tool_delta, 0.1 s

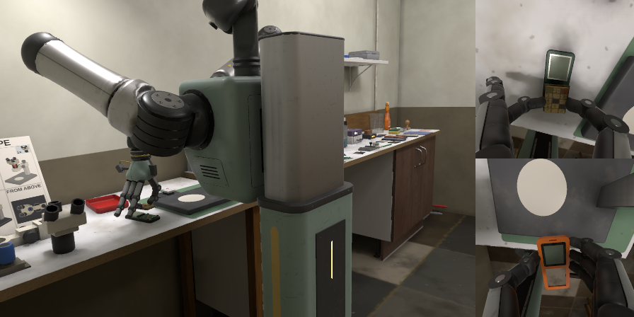R -78 283 1202, 1 100 0, 53 -1 85, 43, tips 0 -31 145, 23 30 147, 0 29 147, -23 29 147. L -299 331 1103, -1 100 -2, 48 2 88, 27, tips 0 25 129, 23 -89 140, 0 -20 131, -23 -89 140. Base. Camera 372, -1 17 98, 100 4 0

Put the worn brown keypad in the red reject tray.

R500500500500500500485t500515496i500492498m500490498r500490498 L529507494500500482485t500497498i500495496m500505498r500495496 B500500500
